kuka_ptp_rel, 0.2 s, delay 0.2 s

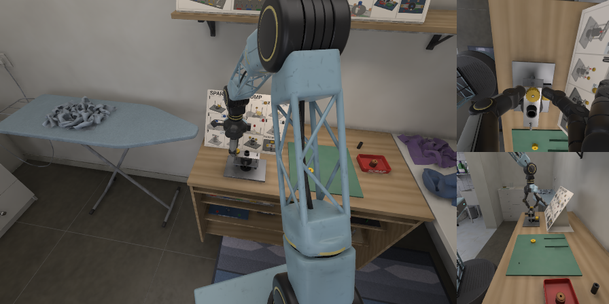R joints 4 33 4 105 -3 42 25, 709 -17 932, 0 0 -100, 91 -41 0, 31, tips 0 -26 175, 30 123 158, 0 28 178, -30 125 156. Torso joints 485. Camera 17 185 1638, 68 -17 -71, -24 -97 0

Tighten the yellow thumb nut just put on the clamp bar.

PTP_REL {A1 0.07, A2 0.02, A3 0.02, A4 -0.02, A5 0.03, A6 0.01, A7 -0.08}
GRIP(34.9)
